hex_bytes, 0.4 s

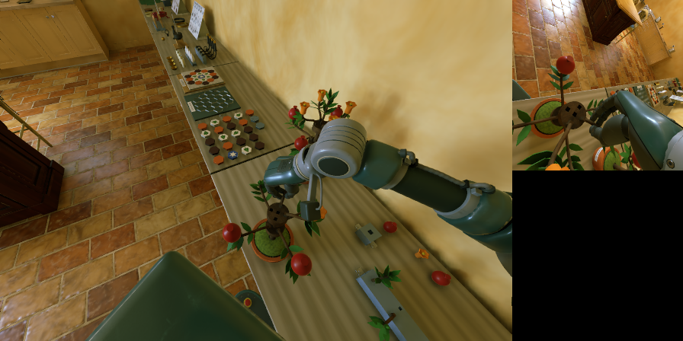R 71 418 244, 22 97 8, -90 17 40, 3, tips 15 37 124, 24 56 125, 6 55 125, -10 43 56, -22 41 51. Base. Camera 1595, 0 79 61, 100 0 0

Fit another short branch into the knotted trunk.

80880E83B800800800FFF800800800800800800800800800800800800800800800800800800
